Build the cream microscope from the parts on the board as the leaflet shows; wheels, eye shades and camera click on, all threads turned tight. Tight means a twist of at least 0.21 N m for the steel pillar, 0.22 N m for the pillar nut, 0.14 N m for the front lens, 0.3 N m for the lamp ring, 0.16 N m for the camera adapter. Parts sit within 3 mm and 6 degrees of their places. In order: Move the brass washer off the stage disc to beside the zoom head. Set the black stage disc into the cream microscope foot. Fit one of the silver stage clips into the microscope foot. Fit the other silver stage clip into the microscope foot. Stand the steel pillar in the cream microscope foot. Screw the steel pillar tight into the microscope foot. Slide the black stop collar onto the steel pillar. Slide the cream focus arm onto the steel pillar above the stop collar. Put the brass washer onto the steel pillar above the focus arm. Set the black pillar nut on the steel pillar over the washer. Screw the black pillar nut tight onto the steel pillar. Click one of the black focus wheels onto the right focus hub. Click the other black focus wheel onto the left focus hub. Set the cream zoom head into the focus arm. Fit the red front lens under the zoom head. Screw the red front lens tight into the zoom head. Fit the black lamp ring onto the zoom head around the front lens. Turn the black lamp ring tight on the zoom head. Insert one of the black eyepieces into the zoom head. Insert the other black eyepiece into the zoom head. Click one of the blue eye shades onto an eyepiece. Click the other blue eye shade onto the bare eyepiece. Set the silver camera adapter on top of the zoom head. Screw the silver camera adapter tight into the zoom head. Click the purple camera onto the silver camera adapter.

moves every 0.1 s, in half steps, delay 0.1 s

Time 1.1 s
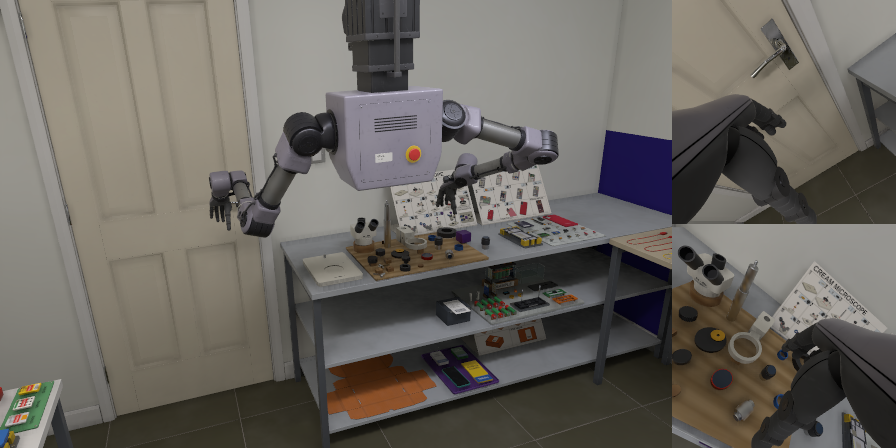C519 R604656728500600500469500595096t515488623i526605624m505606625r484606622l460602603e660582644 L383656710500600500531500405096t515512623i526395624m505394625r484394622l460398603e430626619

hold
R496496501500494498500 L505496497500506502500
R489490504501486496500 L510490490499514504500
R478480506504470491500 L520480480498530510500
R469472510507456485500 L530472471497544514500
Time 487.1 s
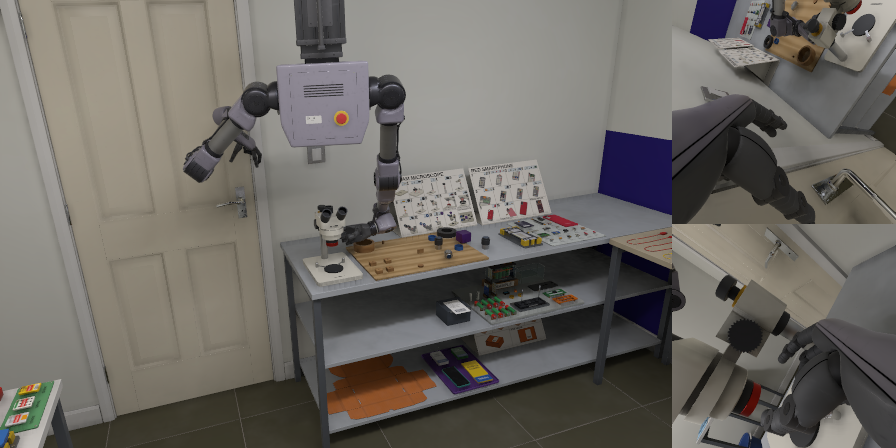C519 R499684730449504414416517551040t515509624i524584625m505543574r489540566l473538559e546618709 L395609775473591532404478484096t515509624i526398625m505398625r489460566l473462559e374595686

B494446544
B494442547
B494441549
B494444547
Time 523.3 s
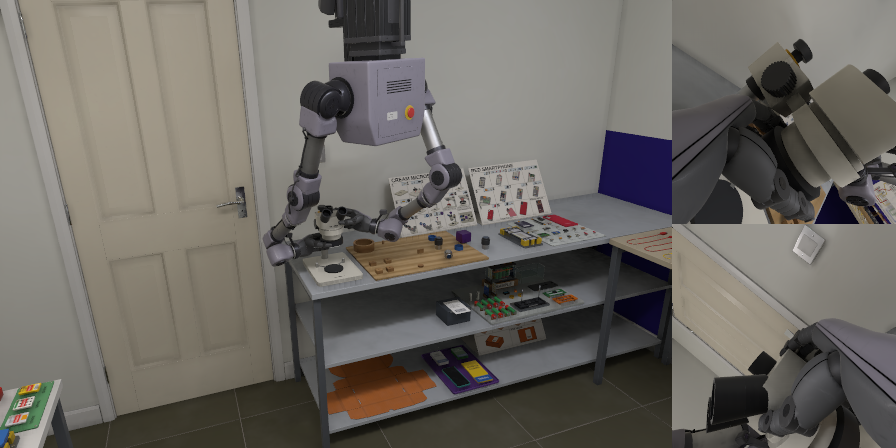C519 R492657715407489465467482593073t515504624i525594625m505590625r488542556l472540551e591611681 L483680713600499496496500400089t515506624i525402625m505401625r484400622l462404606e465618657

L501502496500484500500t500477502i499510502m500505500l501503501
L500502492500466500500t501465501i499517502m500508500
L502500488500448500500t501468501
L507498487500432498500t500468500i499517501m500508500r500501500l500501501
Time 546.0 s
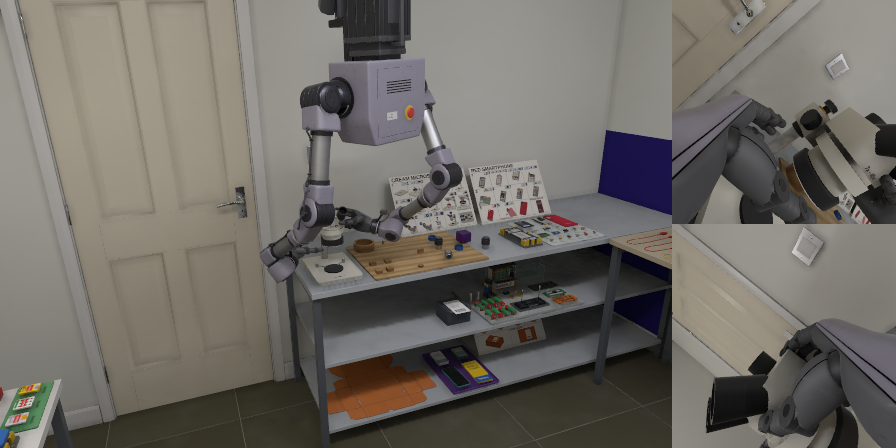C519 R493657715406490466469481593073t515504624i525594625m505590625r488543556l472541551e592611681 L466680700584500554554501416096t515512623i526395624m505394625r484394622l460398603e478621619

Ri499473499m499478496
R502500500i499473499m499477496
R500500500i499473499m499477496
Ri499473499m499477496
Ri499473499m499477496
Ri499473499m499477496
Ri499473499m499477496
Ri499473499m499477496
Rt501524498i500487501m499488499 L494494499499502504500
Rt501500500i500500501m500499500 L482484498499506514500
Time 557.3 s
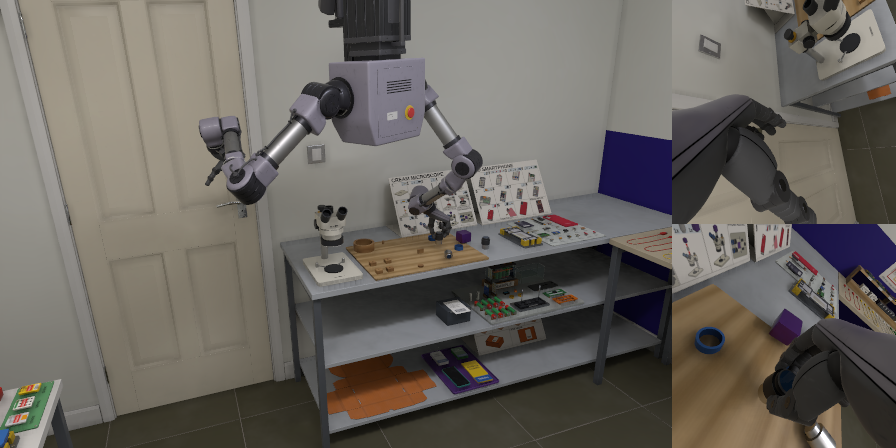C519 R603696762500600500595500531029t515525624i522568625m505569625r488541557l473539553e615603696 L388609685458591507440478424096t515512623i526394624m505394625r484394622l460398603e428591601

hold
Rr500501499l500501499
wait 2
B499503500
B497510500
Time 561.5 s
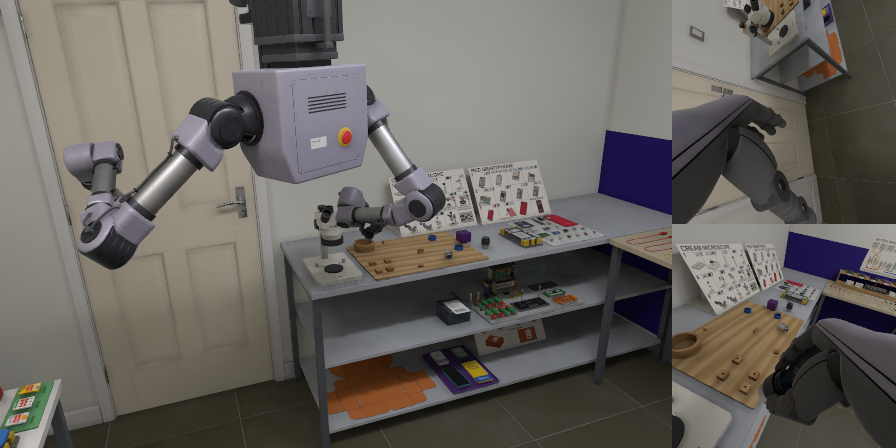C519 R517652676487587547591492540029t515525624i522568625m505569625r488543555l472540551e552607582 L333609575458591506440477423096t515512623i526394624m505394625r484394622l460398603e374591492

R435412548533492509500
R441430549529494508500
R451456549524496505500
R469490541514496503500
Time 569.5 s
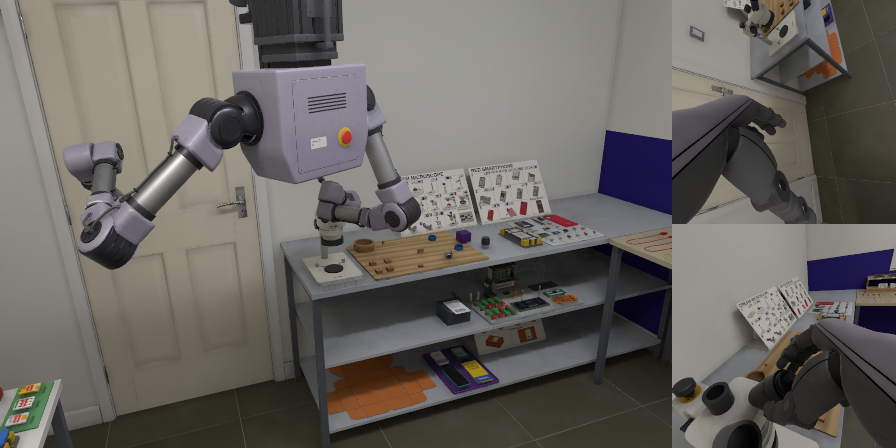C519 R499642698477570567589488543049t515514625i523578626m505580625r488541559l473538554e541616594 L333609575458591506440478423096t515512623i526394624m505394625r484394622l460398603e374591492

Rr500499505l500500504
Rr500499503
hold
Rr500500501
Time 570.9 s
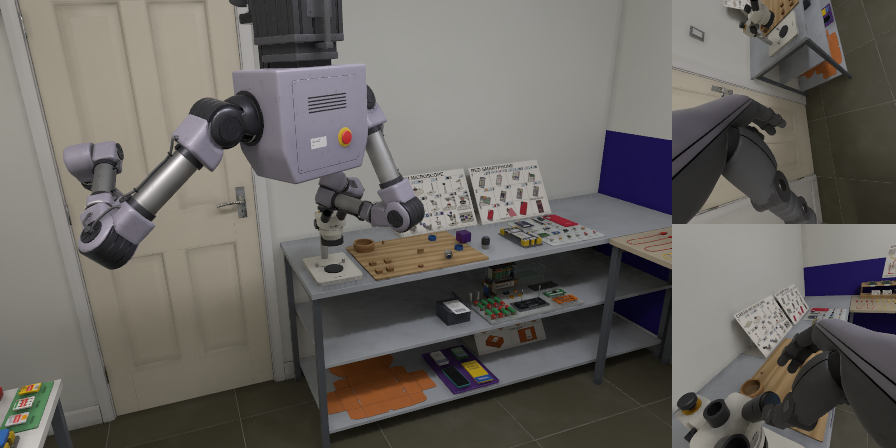C519 R502624690478570568590487542050t515514625i523579626m505579625r489540566l473538559e542614588 L333609575458591506440478423096t515512623i526394624m505394625r484394622l460398603e374591492

R500484502
R500496500
hold
hold
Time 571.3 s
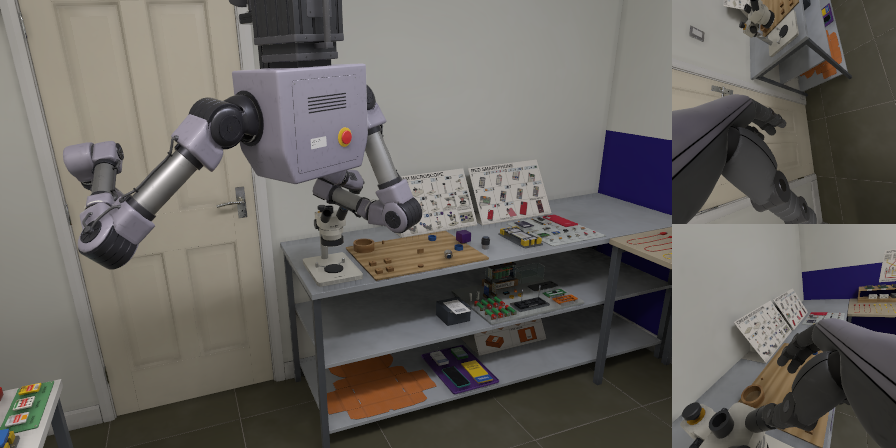C519 R502621690479570569590486541050t515514625i523579626m505579625r489540566l473538559e541614588 L334609575458591506440478423096t515512623i526394624m505394625r484394622l460398603e374591492

hold
B498494501
B497484502
B495472503
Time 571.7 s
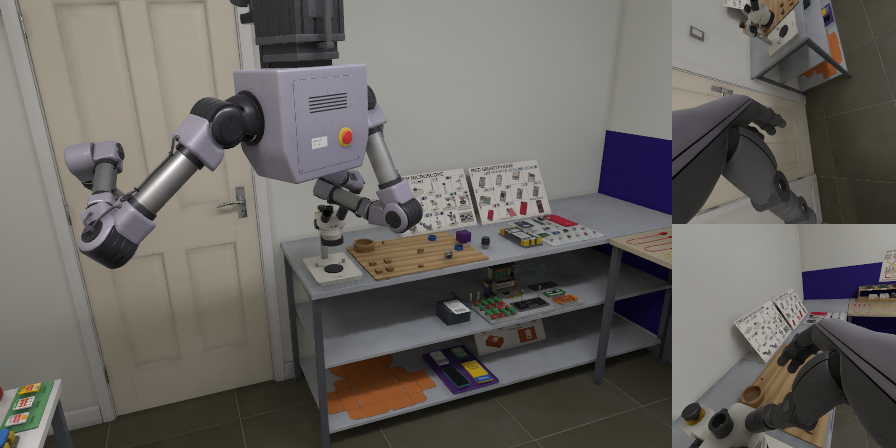C519 R504621691479570569590486541050t515514625i523579626m505579625r489540566l473538559e543614590 L336609576458591506440477423096t515512623i526394624m505394625r484394622l460398603e377591493

B493462505
R502498502 B491455506
B490448507
B489442507
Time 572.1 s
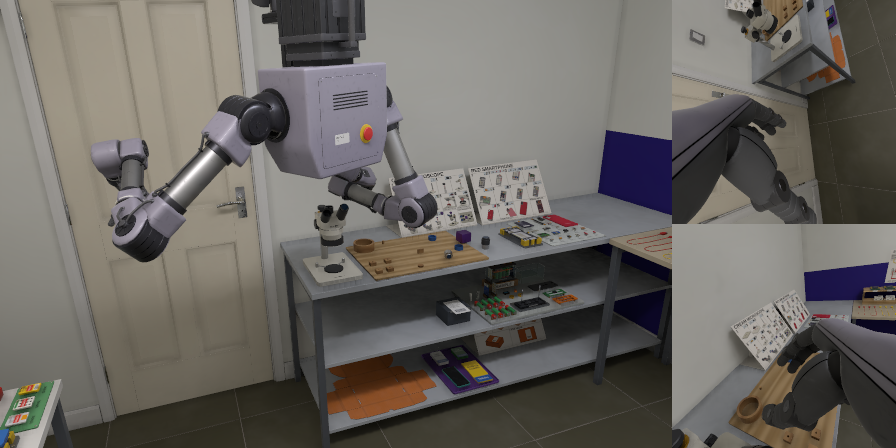C519 R517621703478569568589486543050t515514625i523579626m505579625r489540566l473538559e558615602 L351609585458591505442478422096t515512623i526394624m505394625r484394622l460398603e394591502

B489437508
R502500500 B488435508
B488435509
B488436508
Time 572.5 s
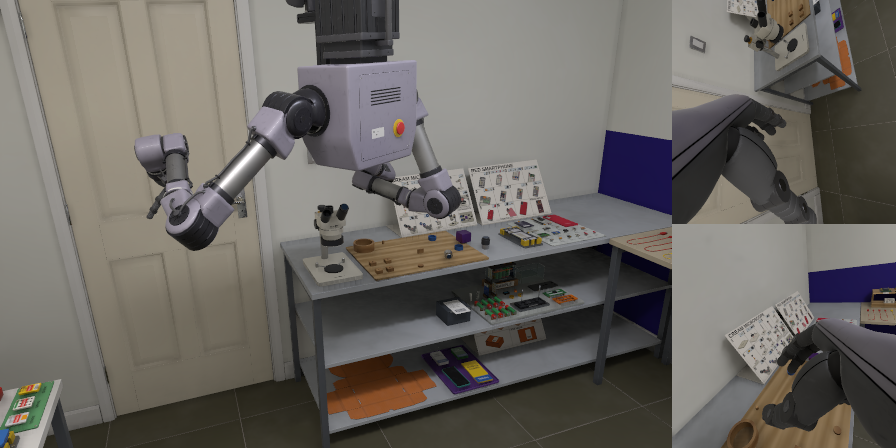C519 R538621721476569568588486545050t515514625i523579626m505579625r489540566l473538559e581615621 L375609598458591504444478420096t515512623i526394624m505394625r484394622l460398603e419591517

B489439508
B490442507
B491447507
B492455506
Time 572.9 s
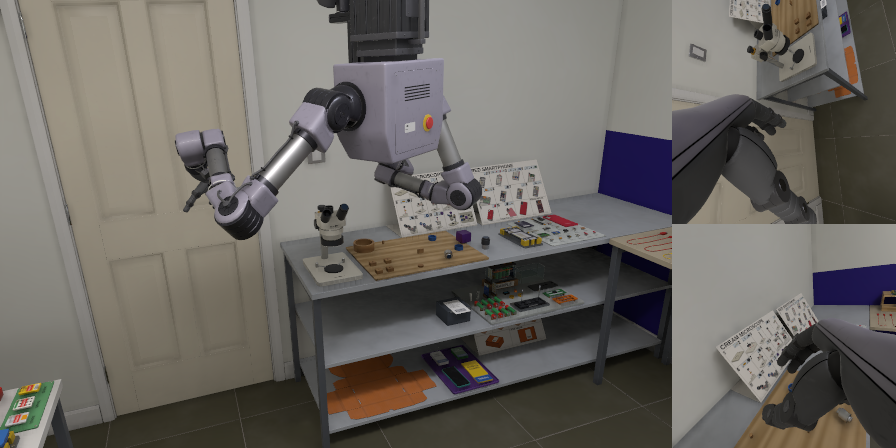C519 R555621737475569567587486547050t515514625i523579626m505579625r489540566l473538559e601615638 L395609611458591503446478419096t515512623i526394624m505394625r484394622l460398603e441591531

B493464505
B494474503
B497484502
B499493501
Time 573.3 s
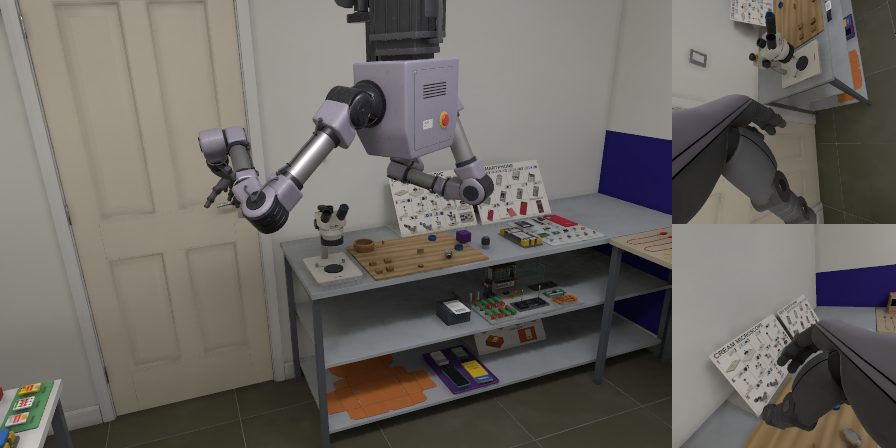C519 R564621745474569567587486548050t515514625i523579626m505579625r489540566l473538559e610615647 L405609617458591503447478419096t515512623i526394624m505394625r484394622l460398603e452591537

hold
hold
hold
hold
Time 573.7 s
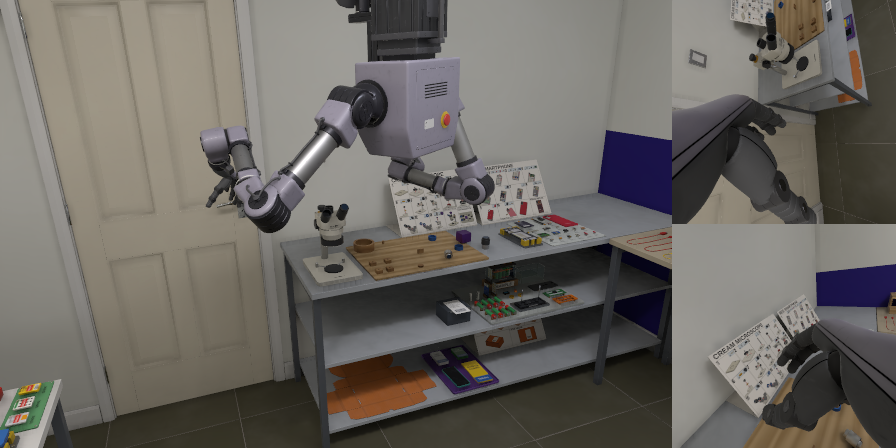C519 R564621745474569567587486548050t515514625i523579626m505579625r489540566l473538559e611615647 L405609617458591503447478419096t515512623i526394624m505394625r484394622l460398603e452591538

hold
R516512503496500499500t500499500i500501500m500501500
R535528507493500496500
R561548512487498493500
R581566514480498490500m500501500
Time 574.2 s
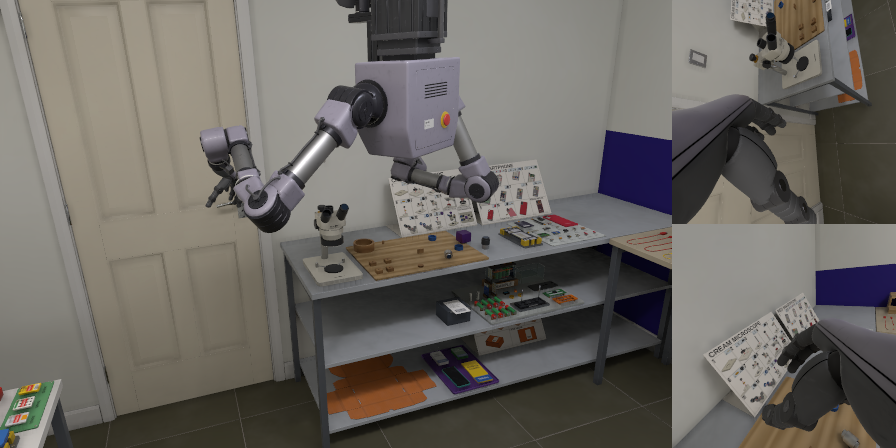C519 R569625746475572564586487549052t515513625i523580625m505580625r489540566l473538559e624609654 L405609618458591503447478419096t515512623i526394624m505394625r484394622l460398603e452591538

R593572517478498489500
R594574519478498489500
R596576519478498489500
R592574519478498489500
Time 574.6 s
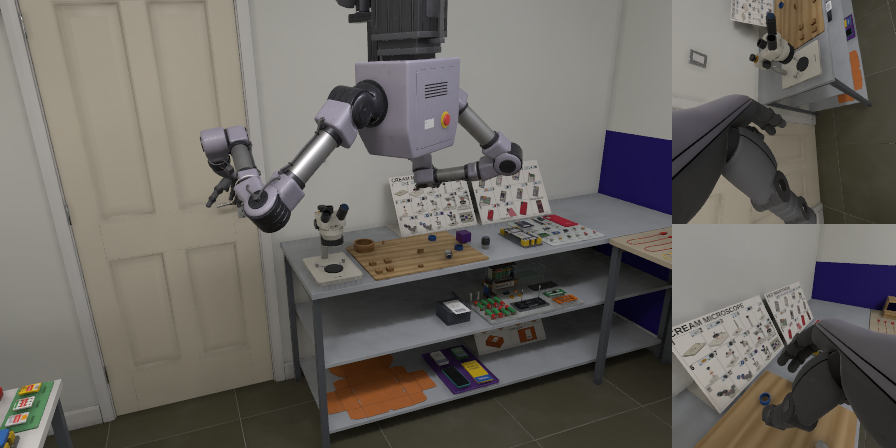C519 R589642750480583551584488553052t515513625i523580625m505581625r489540566l473538559e647586674 L405609618458591503446478419096t515512623i526394624m505394625r484394622l460398603e452591538

R593576517476498489500
R593574517476498489500
R596574519476498489500
R596574519476496489500
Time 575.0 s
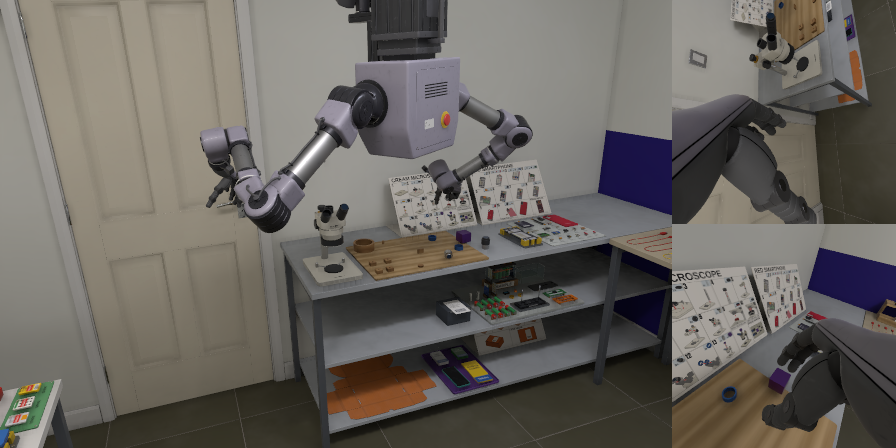C519 R610659753486592536582491556052t515513625i523580625m505581625r489540566l473538559e653571687 L405609618458591503447478419096t515512623i526394624m505394625r484394622l460398603e452591538

R594574519477496491500
R596576517477498491500
R593572517477498491500
R594574519478496489500
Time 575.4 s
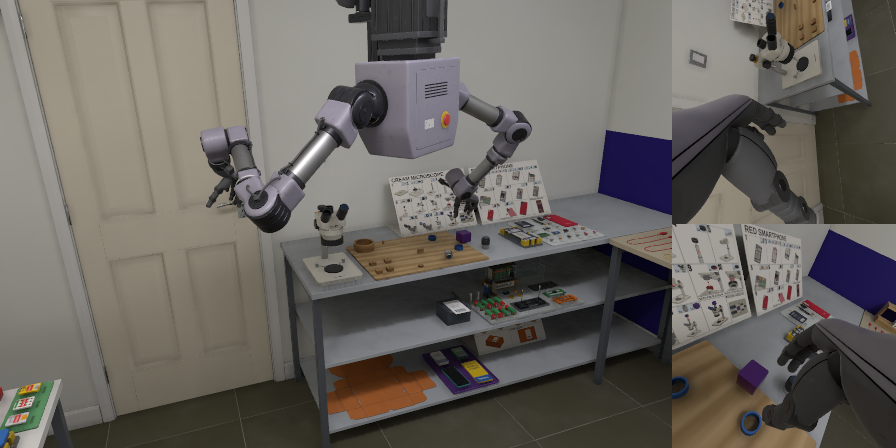C519 R631676757492598519581495559052t515513625i523580625m505581625r489540566l473538559e651575687 L405609618458591503447478419096t515512623i526394624m505394625r484394622l460398603e452591538

R592574519478496489500
R586572517480498490500
R567556513485498493500
R541536508489498494500
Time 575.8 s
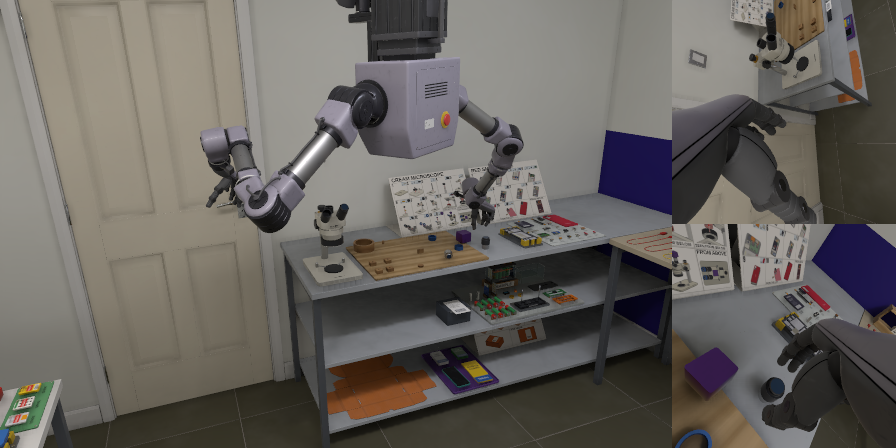C519 R651691761498600503579500561052t515513625i523580625m505581625r489540566l473538559e643588686 L405609618458591503447477419096t515512623i526394624m505394625r484394622l460398603e452591538

R520518504
R504506501
hold
hold
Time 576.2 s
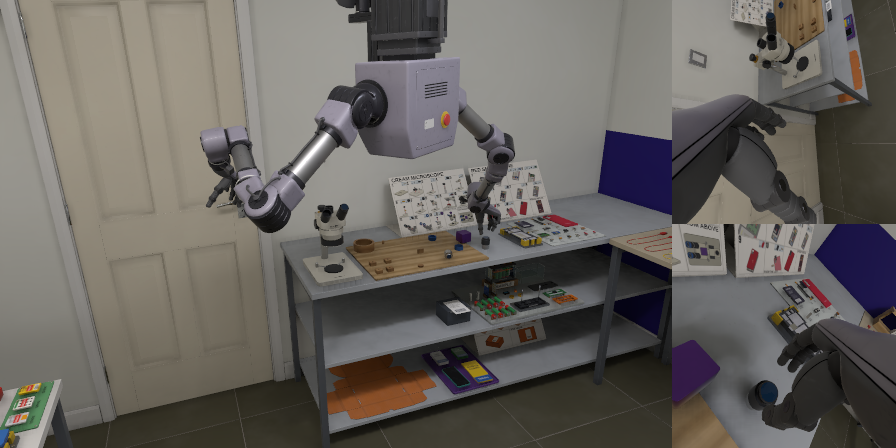C519 R655695762500600500579500562052t515513625i523580625m505581625r489540566l473538559e640590686 L405609618458591503447478419096t515512623i526394624m505394625r484394622l460398603e452591538

hold
hold
hold
R500514502
R500530502
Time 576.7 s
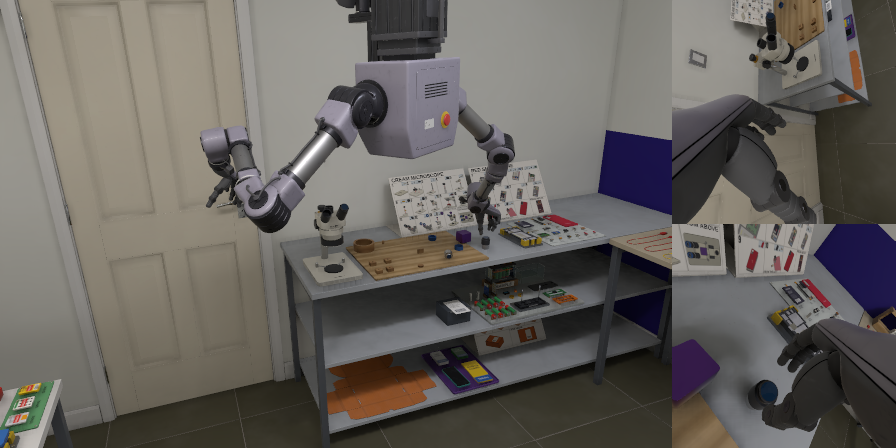C519 R655696762500600500579500562052t515513625i523580625m505581625r489540566l473538559e639592686 L405609618458591503447478419096t515512623i526394624m505394625r484394622l460398603e452591538

R498536502
R500536500
R500534500
R498530500
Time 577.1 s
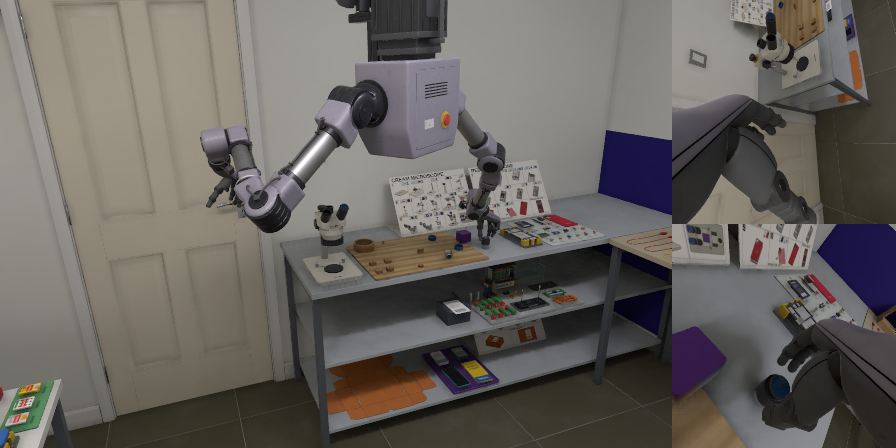C519 R655704762500600500579500562052t515513625i523580625m505581625r489540566l473538559e631600687 L405609618458591503447477419096t515512623i526394624m505394625r484394622l460398603e452591538

R500516500
hold
hold
hold
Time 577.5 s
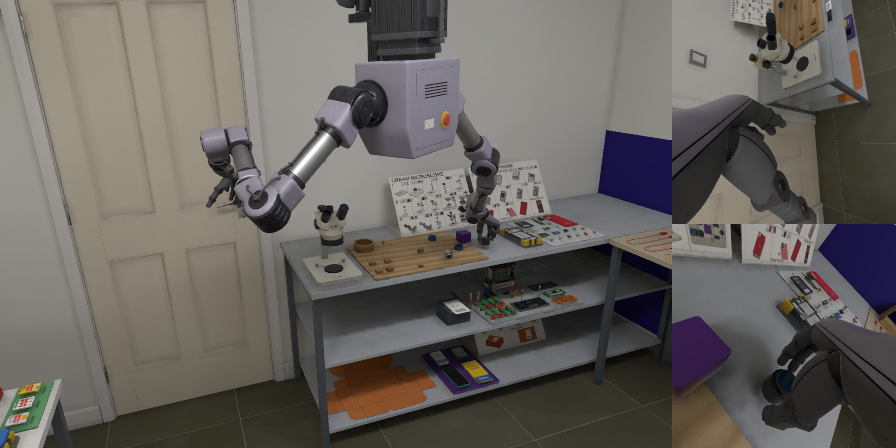C519 R655706762500600500579500562052t515513625i523580625m505581625r489540566l473538559e628602687 L405609618458591503447478419096t515512623i526394624m505394625r484394622l460398603e452591538

R500500502
hold
Rt500501500
Rt500504500i500496500m500496500
Rt500505500i500495500m500495500
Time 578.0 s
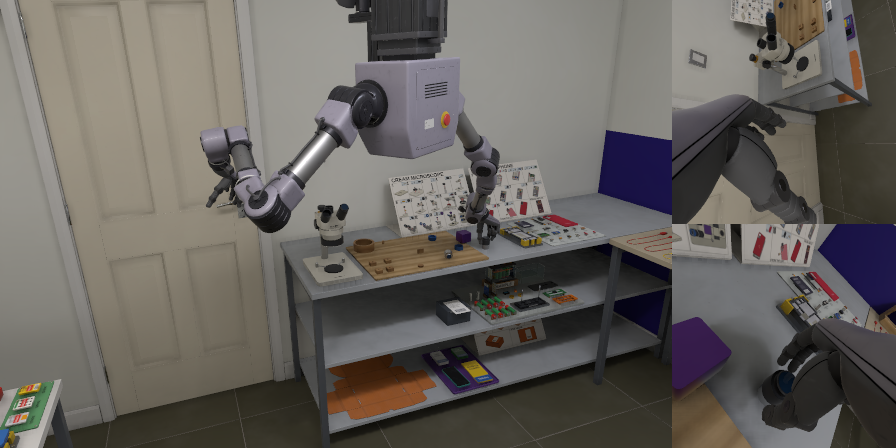C519 R655706762500600500579500562051t515514625i523580626m505580625r489540566l473538559e628602687 L405609618458591503447478419096t515512623i526394624m505394625r484394622l460398603e452591538

Rt500505500i500495500m500495500
Rt500505500i500495500m500495500
Rt500504500i499495500m500495500
Rt500504500i499495500m500495500
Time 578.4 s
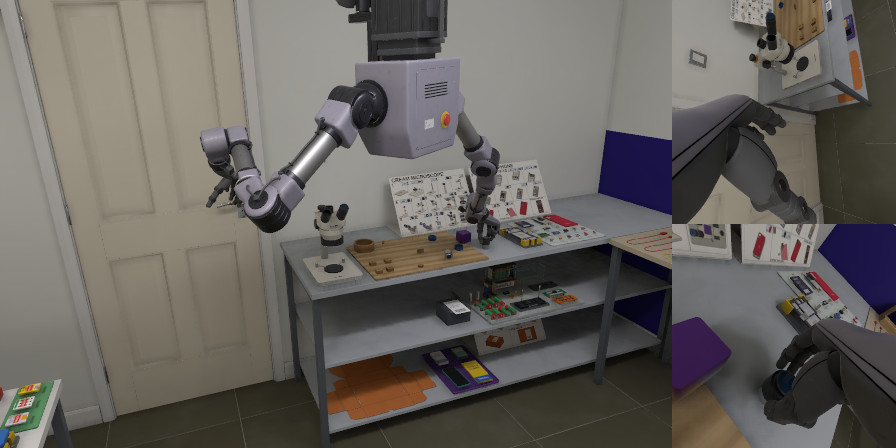C519 R655706762500600500579500562038t515520625i523573626m505573625r489540566l473538559e628602687 L405609618458591503447478419096t515512623i526394624m505394625r484394622l460398603e452591538

Rt500505500i499494500m500495500
Rt500505500i499494500m500495500
Rt500501500i499494500m500495500
Rt500508498i500496499m500497499
Rt501519495i499492497m500493497r500500497l500500498
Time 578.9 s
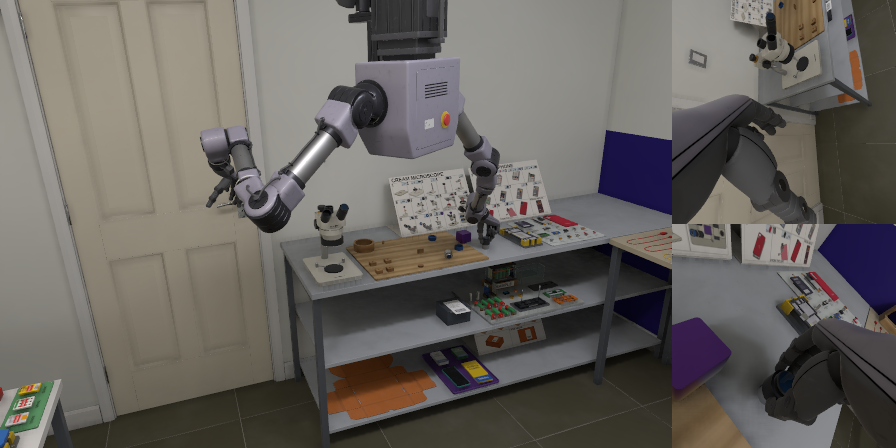C519 R655706762500600500579500562032t515521625i522567626m505568626r489540566l473538559e628602687 L405609618458591503447478419096t515512623i526394624m505394625r484394622l460398603e452591538

Rt503530490i499488496m500489495
Rt503530490i499487496m500488495r500500497l500500497
Ri499486496m500486495r500500497
Ri499485496l500500498
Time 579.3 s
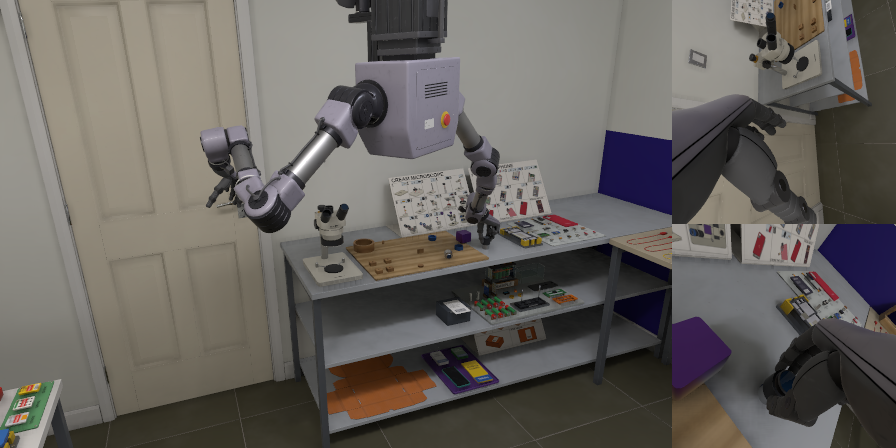C519 R655706762500600500579500562029t515525624i522567625m505569625r489540563l473538557e628602687 L405609618458591503447478419096t515512623i526394624m505394625r484394622l460398603e452591538

Rr500500497l500500498
Rr500500497l500500498
R500496500
R500480500r500501497l500501498
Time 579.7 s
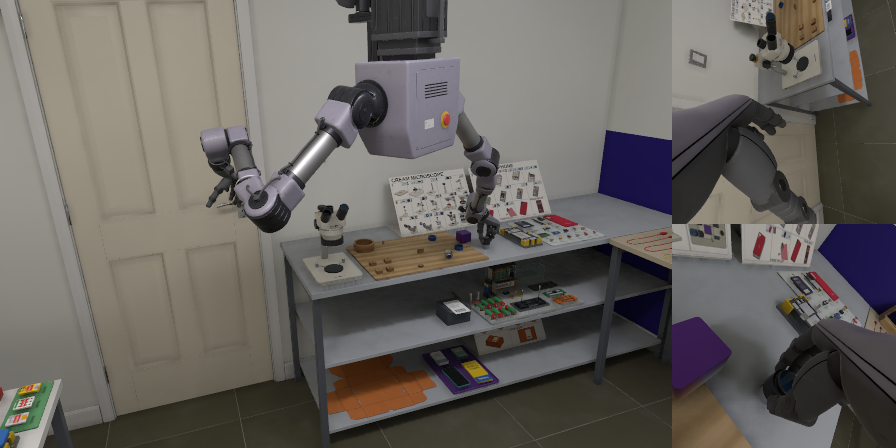C519 R655706762500600500579500562029t515525624i522567626m505569625r489540559l473538554e628602687 L405609618458591503447478419096t515512623i526394624m505394625r484394622l460398603e452591538

R502460500500502500500
R504430501
R502412502r500501499l500501498
R500420500
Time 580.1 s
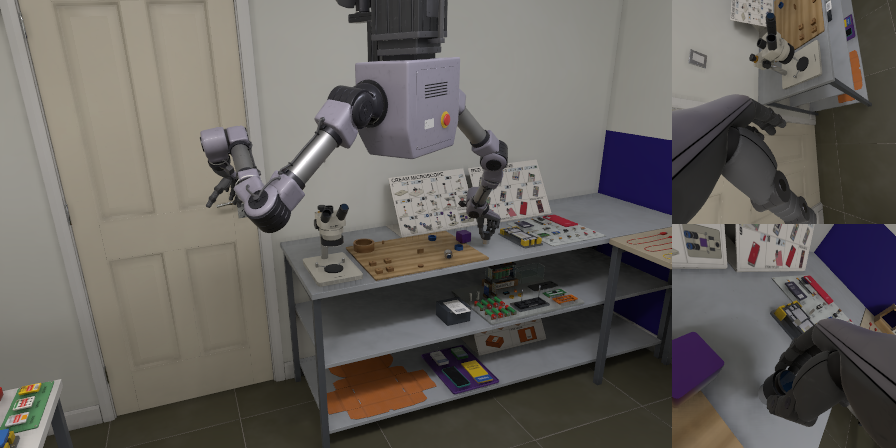C519 R655695762500600500579499561029t515525624i522567626m505569625r488541557l473539553e643587687 L405609617458591503447478419096t515512623i526394624m505394625r484394622l460398603e452591538

R498448500498500500500
R496474497
hold
R500498500
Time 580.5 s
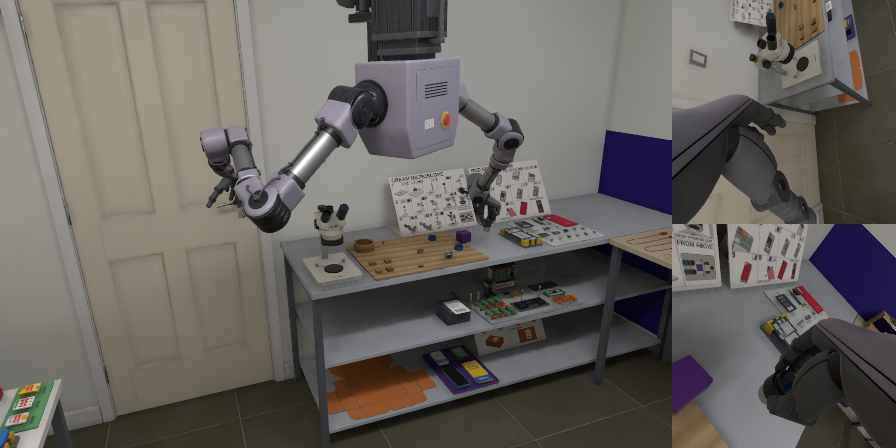C519 R655685762501600500579499561029t515525624i522567626m505569625r488542556l472540551e648578690 L405609618458591503447478419096t515512623i526394624m505394625r484394622l460398603e452591538

hold
B500501501
B498507507
B494517520
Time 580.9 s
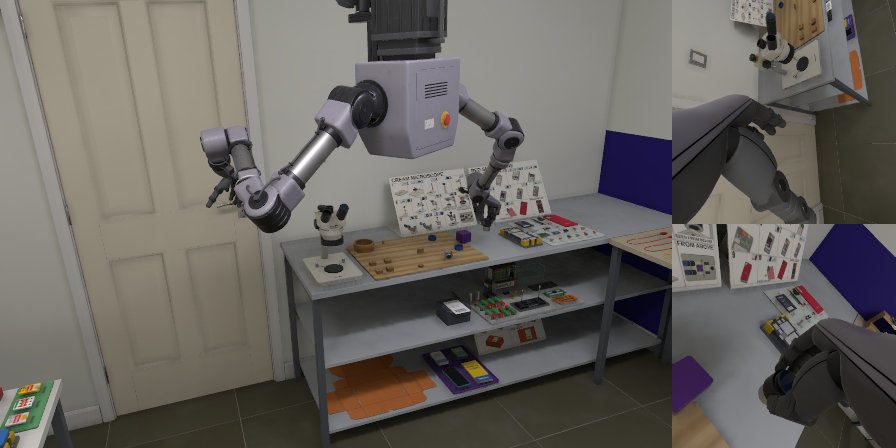C519 R653684762501600500579499562029t515525624i522567626m505569625r488542556l472540551e647578690 L405609616458591503447478418096t515512623i526394624m505394625r484394622l460398603e452591536

B489529535
B484539547
R498502498 B480547557
B478553565
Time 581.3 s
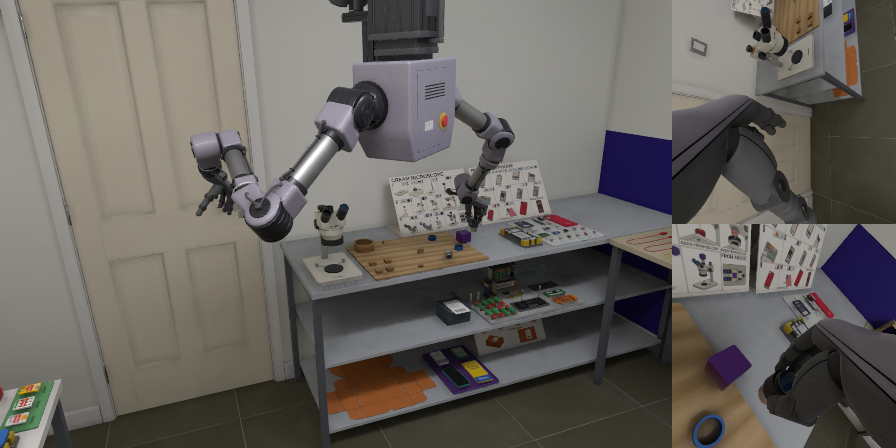C519 R632685759501600500571500570029t515525624i522567626m505569625r488542556l472540551e631578686 L401609586458591498457478413096t515512623i526394624m505394625r484394622l460398603e459591507

B476557570
B476558571
B476556569
B478551563
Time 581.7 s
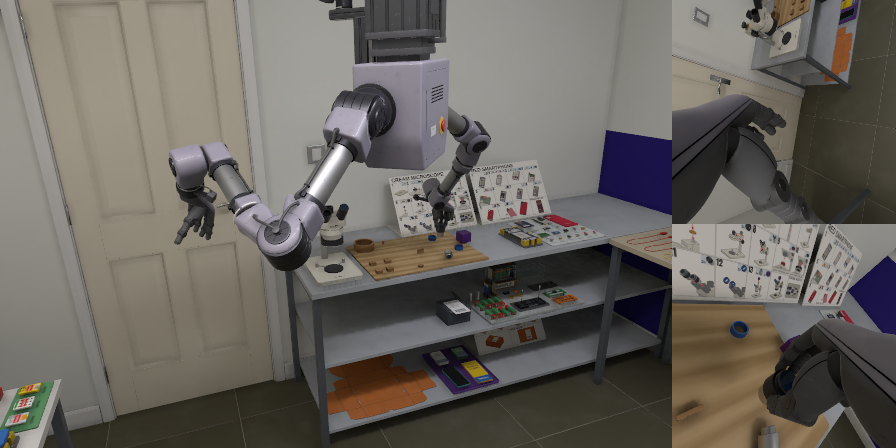C519 R592685747501600500555500584029t515525624i522567626m505569625r488542556l472540551e606578675 L403609529459591489476478405096t515512623i526394624m505394625r484394622l460398603e476591464

B481545555
B484538547
B489527533
B494516520
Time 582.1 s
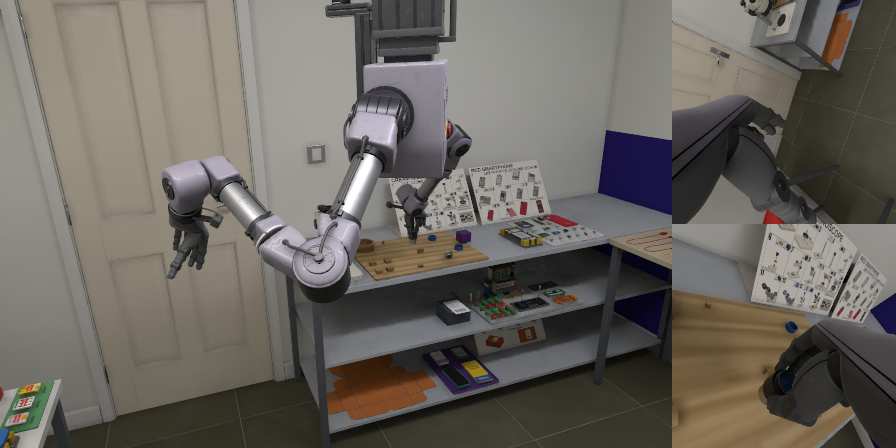C519 R565685732501600500541500591029t515525624i522567626m505569625r488542556l472540551e591578665 L413609487461591483491478403096t515512623i526394624m505394625r484394622l460398603e494591437

hold
hold
hold
hold
